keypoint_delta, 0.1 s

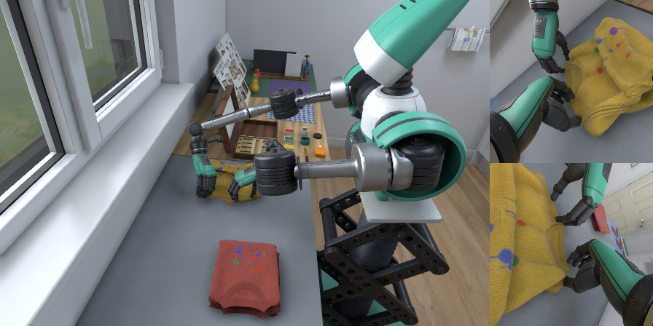R -122 762 943, -23 96 -17, 61 1 -79, 29, tips 15 25 124, 21 69 126, 4 69 125, -13 69 122, -27 71 109. L 29 759 925, 1 100 -1, 100 -1 2, 40, tips 15 -20 125, 21 -74 125, 4 -75 125, -13 -75 122, -28 -77 109. Base. Camera 783, 2 56 83, 100 -4 0

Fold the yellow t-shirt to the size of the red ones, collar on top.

R499503499498501504503501497t500500500i500500499m500500500r500500500l500500500 L500503500495501500504501500t500500500i500500500m500500500r500500500l500500500 B500500500
